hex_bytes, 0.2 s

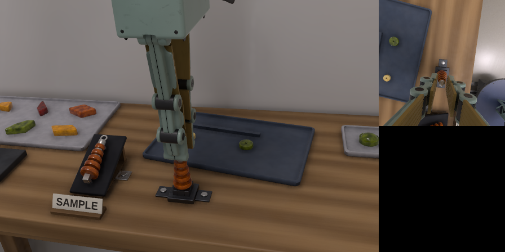R -37 305 491, 0 100 0, -27 0 -96, 20. Camera 1256, -4 50 86, 100 7 0

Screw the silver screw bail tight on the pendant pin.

800800800802800424E29
